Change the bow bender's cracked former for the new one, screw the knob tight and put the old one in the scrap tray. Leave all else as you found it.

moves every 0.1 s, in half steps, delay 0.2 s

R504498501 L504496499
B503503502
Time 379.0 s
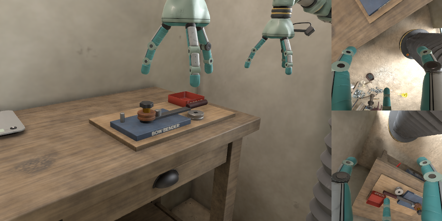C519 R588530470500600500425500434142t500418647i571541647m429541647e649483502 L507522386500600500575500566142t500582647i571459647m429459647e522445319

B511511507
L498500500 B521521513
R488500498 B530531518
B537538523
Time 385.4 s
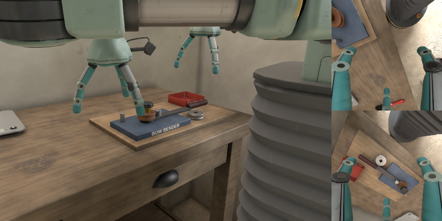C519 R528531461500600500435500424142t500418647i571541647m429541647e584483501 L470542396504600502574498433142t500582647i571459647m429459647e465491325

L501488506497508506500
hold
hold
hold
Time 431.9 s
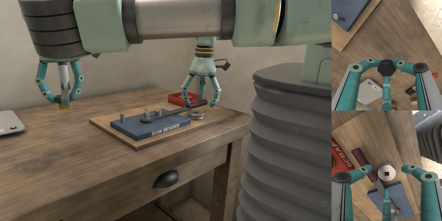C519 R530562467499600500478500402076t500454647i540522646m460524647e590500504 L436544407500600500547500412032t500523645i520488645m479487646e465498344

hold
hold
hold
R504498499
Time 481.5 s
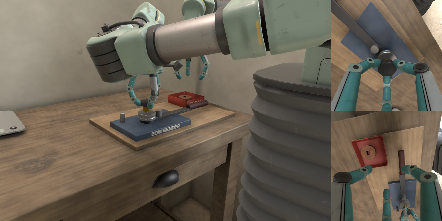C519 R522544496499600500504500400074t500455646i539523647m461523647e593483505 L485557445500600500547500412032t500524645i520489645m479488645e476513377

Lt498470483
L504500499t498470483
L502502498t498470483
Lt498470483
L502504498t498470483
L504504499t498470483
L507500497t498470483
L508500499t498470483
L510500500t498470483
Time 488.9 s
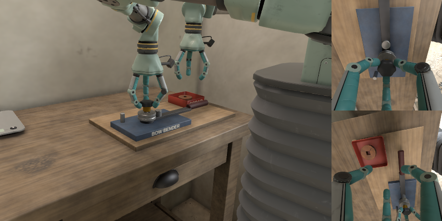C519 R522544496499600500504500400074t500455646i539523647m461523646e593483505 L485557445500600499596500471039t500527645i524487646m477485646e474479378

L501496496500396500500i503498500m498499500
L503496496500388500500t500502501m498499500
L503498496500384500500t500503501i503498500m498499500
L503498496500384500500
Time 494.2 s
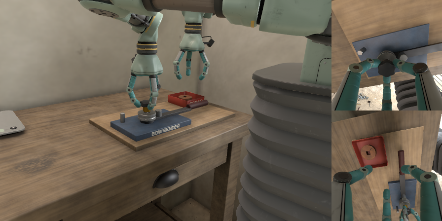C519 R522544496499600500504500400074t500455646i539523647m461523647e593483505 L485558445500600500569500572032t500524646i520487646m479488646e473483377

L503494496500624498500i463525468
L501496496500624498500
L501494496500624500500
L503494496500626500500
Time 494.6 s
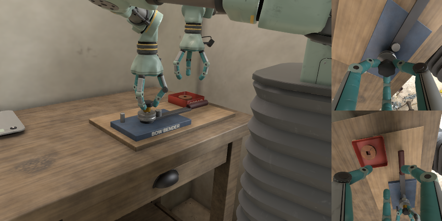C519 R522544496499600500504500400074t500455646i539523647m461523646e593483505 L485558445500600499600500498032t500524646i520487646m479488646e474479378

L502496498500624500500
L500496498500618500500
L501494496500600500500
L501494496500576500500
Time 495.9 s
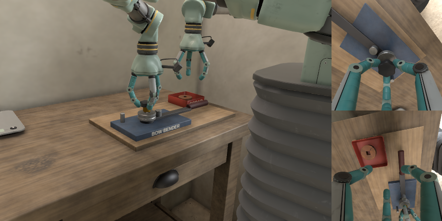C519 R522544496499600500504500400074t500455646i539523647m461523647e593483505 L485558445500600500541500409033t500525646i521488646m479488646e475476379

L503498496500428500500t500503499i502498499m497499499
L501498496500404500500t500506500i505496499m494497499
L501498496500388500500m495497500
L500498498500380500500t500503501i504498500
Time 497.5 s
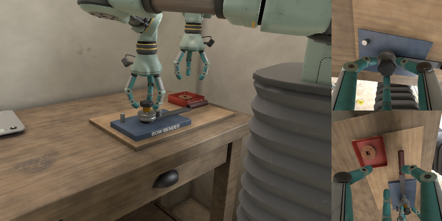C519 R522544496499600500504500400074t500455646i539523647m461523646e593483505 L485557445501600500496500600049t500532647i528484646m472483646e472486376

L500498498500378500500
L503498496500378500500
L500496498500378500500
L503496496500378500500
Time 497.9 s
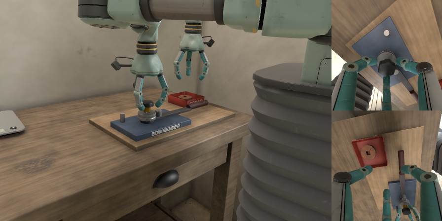C519 R522544496499600500504500400074t500455646i539523647m461523647e593483505 L485558445500600501425500566049t500532647i528484646m472483646e472491375

L502496498500378500500
L502498498500378500500
L502498498498378500500
L502496498498378500500
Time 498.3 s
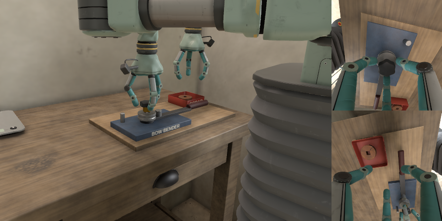C519 R522544496499600500504500400074t500455646i539523647m461523647e593483505 L485557445500600501400500492049t500532647i528484646m472483646e472495375

L502496498500380500500
L501496496500396500500
L501498496500420500500
L501498496500454500500e505518507
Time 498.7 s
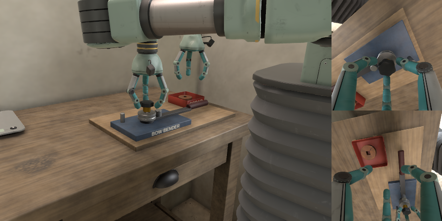C519 R522544496499600500504500400074t500455646i539523647m461523647e593483505 L485557445500600500436500423049t500532647i528484646m472483646e472500375

L502498498
L500498498500496502500
hold
L502496498500500500500
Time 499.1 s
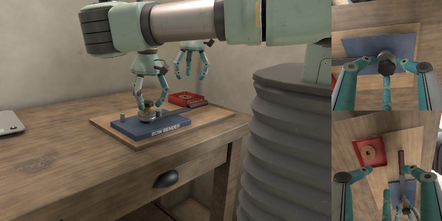C519 R522544496499600500504500400074t500455646i539523647m461523647e593483505 L485557445500600500460500408049t500532647i528484646m472483646e473502375

L502496498500502500500t500492500i493504500m507504500
L502496498500504500500t500488500i490506500m510506500
L501498496500510500500t500488500i490506500m510506500
L501498496500518500500t500499500i496502500m504503500
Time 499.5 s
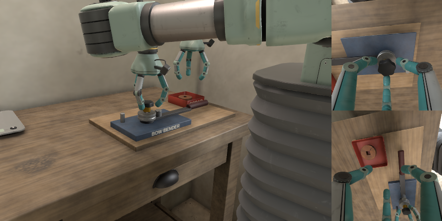C519 R522544496499600500504500400074t500455646i539523647m461523647e593483505 L485557445499600500460499408043t500529647i526485646m474485647e473502376

L500498498500538500500t500492497i492505496m509505496
L500500498500562500500t500479489i476515485m526515484
L500498498500586500500t500468481i464522472m538521471
L501498496502606500500t500465478i461524468m540522467
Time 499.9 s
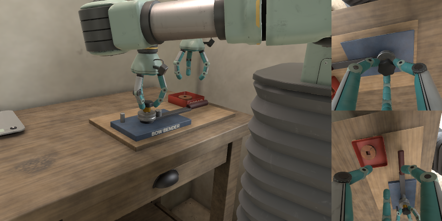C519 R522544496499600500504500400074t500455646i539523647m461523647e593483505 L485557445499600500444499417035t500525647i521487647m477488647e473500376

L502496498502616498500
L502496498500622498500t500467479
L502496498500622500500
L503496496500622500500
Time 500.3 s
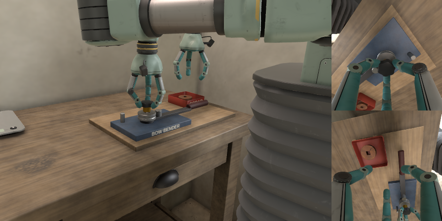C519 R522544496499600500504500400074t500455646i539523647m461523647e593483505 L485557445500600501404500471032t500523646i520487646m479487646e472495375

L503496496500622500500
L503496496500624500500
L503496496502624500500
L503496496502622500500
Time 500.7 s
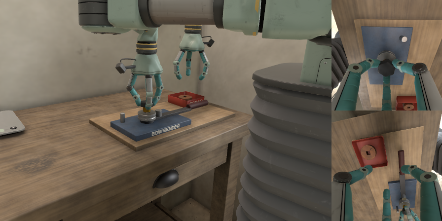C519 R522544496499600500504500400074t500455646i539523647m461523647e593483505 L485557445500600500413500550032t500523646i520487646m479488646e472490376

L503496496500622500500
L503496496500622500500t500467480i463525469
L503496496500622500500
L503496494500622500500
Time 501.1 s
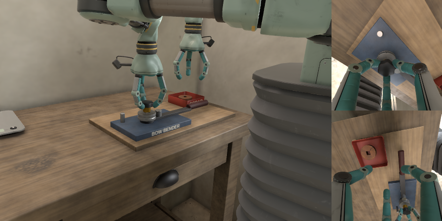C519 R522544496499600500504500400074t500455646i539523647m461523647e593483505 L485557445500600500476500597032t500523646i520487646m479488646e473485376

L501496494500624500500
L501496496500624500500
L501496496500622500500
L501496496500622500500e505496509
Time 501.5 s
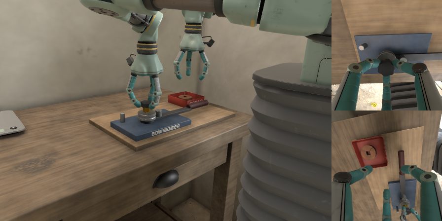C519 R522544496499600500504500400074t500455646i539523647m461523647e593483505 L485557445500600500554500584032t500523646i520487646m479488646e473482377

L501496496500622500500
L499496496500622500500
L499496496500622500500
L499496496500624500500
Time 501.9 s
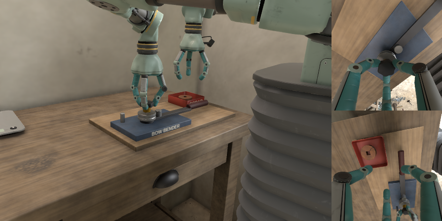C519 R522544496499600500504500400074t500455646i539523647m461523646e593483505 L485557445500600500598500519032t500523646i521487646m479487646e474480378

L501496496500624500500
L500496498500622500500
L500496498500612500500i463526468
L500496498500594500500
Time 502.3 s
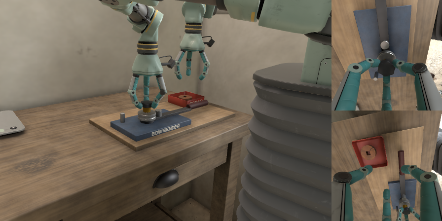C519 R522544496499600500504500400074t500455646i539523647m461523646e593483505 L485557445500600500582500442032t500523646i521487646m479487646e474477378

L500496498500564500500
L500496498500532500500
hold
hold
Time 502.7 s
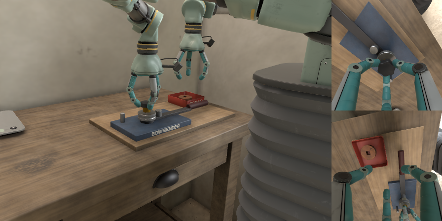C519 R522544496499600500504500400074t500455646i539523647m461523646e593483505 L485558445500600500539500408032t500523646i521488646m479487646e475476379

hold
L500496498500498500500t500482492i478515488m522513488
L500496498500494500500t500499500i499500500m501500500
L500496500500486502500t500501500i501499500m499499500
L500498500500476502500t500502500i502498500m498499500
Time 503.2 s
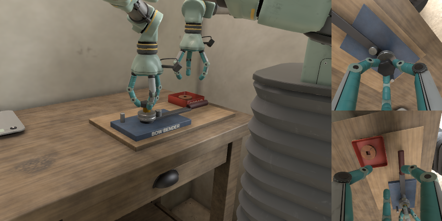C519 R522544496499600500504500400074t500455646i539523647m461523647e593483505 L485557445500600500538500408033t500524646i521488646m479487646e475476379

L500498500500454500500t500503499i502498499m497499499
L500498498500428500500t500505499i504497500m495497500
L503498496500404500500t500506499i504497500m495497500
L503498496500390500500t500505500
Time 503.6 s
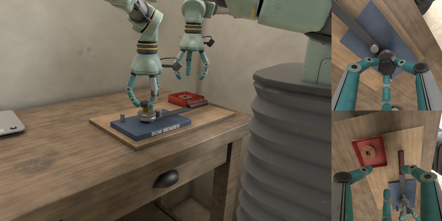C519 R522544496499600500504500400074t500455646i539523647m461523647e593483505 L484557445500600500557500418040t500528647i524486646m477486646e475476379

L503498496500382500500t500502500
L501498496500380500500i501500500
L501498496500380500500m499500500
L500498498500380500500
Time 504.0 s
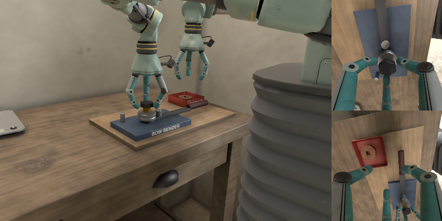C519 R522544496499600500504500400074t500455646i539523647m461523646e593483505 L484557445500600499597500477049t500533646i528484646m472483646e474478378

L502498498500380500500
L503498496500380500500e496522497
L503496496500380502500
L501498496500380502500
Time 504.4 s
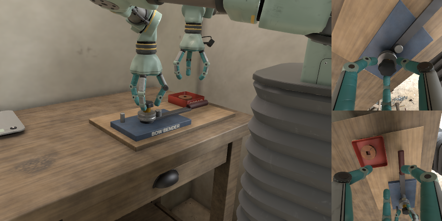C519 R522544496499600500504500400074t500455646i539523647m461523647e593483505 L485557445501600499585499553049t500533646i528484646m472483646e474481378

L500496498500380502500
L500498498500380500500
L502498498500380500500
L503498496500380500500e498530500
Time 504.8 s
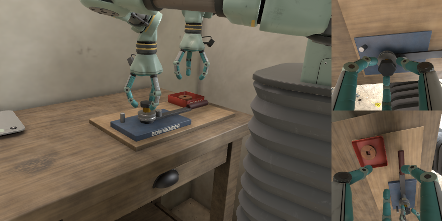C519 R522544496499600500504500400074t500455646i539523647m461523647e593483505 L484557445500600500522500598049t500533646i528484646m472483646e473484377

L503498496500382500500
L503498496500380500500
L500496498500380500500
L500498498500380502500
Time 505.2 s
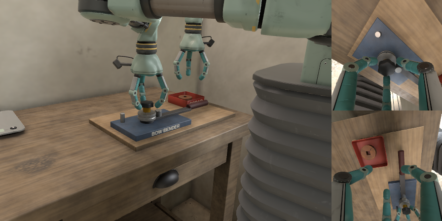C519 R522544496499600500504500400074t500455646i539523647m461523647e593483505 L485557445501600500446500584049t500533646i528484646m472483646e472489376

L500498498500380502500
L502498498500380500500
L502498498500380500500
L503498496500380500500
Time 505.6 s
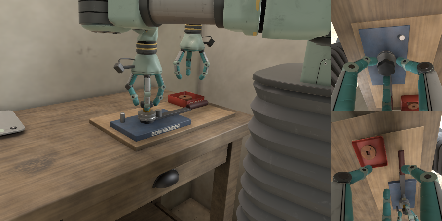C519 R522544496499600500504500400074t500455646i539523647m461523647e593483505 L484557445500600500402500521049t500533646i528484646m472483646e472493376

L502498498500382500500
L500498498500384500500
L500498498500400500500
L501498496500420500500
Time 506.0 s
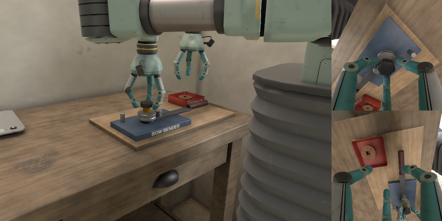C519 R522544496499600500504500400074t500455646i539523647m461523646e593483505 L485557445500600500416500445049t500533646i528484646m472483646e472498376

L503498496500454500500
L502498498500480500500
hold
hold
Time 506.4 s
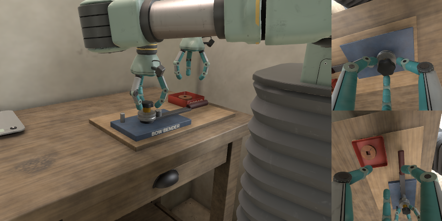C519 R522544496499600500504500400074t500455646i539523647m461523646e593483505 L484557445500600500449500414049t500533646i528484646m472483646e473500376

hold
L501496496500504500500t500493500i493504500m506504500
L501496496500508500500t500489500i490506500m510506500
L500496498500514500500t500489500i490506500
L502498498500524500500t500499500i497502499m502501499
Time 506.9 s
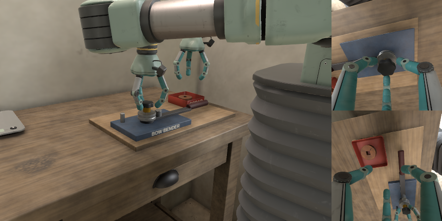C519 R522544496499600500504500400074t500455646i539523647m461523647e593483505 L484557445500600500449500414044t500530646i525485646m474485646e473500376

L500498498500548500500t500491495i484509491m514508492
L500500498502574500500t500481489i473516482m526514483
L500498498502596500500t500474485i468520476m533517477
L500496498502610500500t500472484i465522473m535518475
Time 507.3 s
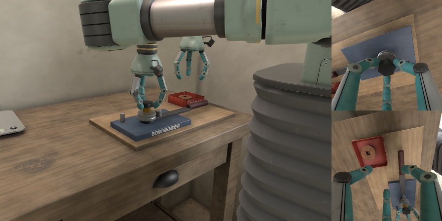C519 R522544496499600500504500400074t500455646i539523647m461523647e593483505 L485558445500600500431500428034t500525646i521487646m478488645e472498376

L500496498500618500500t500471483i464523470m537520472
L500496498500620500500t500476487i469521477m532517479
L500496498502620500500t500479490i472519481m528515483
L500496498502620500500t500476487i469521477m532517478
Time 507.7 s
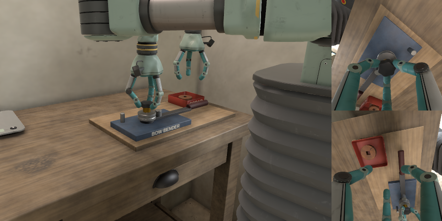C519 R522544496499600500504500400074t500455646i539523647m461523646e593483505 L485558445500600500400500492032t500524644i520487645m479488645e472493376

L500496498502620500500t500473484i465523472m535519474e501488504
L500496498500620500500t500476487i469522477m532517478
L500496498500618500500t500476488i470521478m531516480
L500496498502618500500t500479490i473520481m529515483
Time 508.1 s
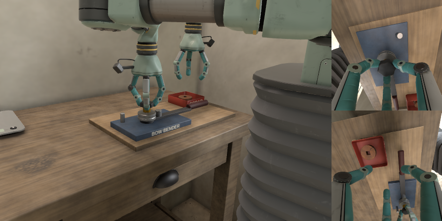C519 R522544496499600500504500400074t500455646i539523647m461523647e593483505 L485558445501600500424500565032t500524644i520487645m479488645e472490376

L500496498502620500500t500476487i469522477m532517478
L500496498502620500500t500473484i466524472m535519474
L500496498500620500500t500471483i465524470m537520472
L500496498500620500500
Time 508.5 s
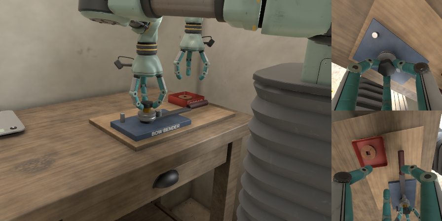C519 R522544496499600500504500400074t500455646i539523647m461523647e593483505 L485558445501600500492500600032t500524645i520487645m479488645e473485377

L500496498500620500500i465524471m537519472
L500496498502620500500
L500496498500620500500
L500496498500620500500
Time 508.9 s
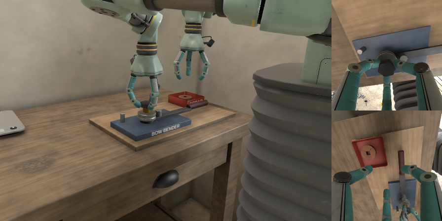C519 R522544496499600500504500400074t500455646i539523647m461523647e593483505 L485558445500600499565500576032t500524644i520487645m479489645e473482377

L500496498500620500500
L500496498500620500500
L500496498500620500500
L500496498500620500500
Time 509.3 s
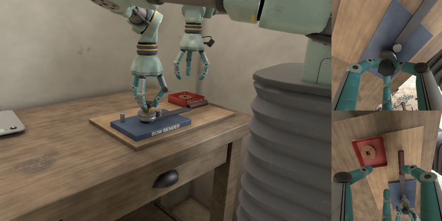C519 R522544496499600500504500400074t500455646i539523647m461523647e593483505 L485558445500600499600500507032t500524645i520487645m479489645e474479378

L500496498500620500500
L500496498500616500500i465525471
L500496498500600500500
L500496498500580500500
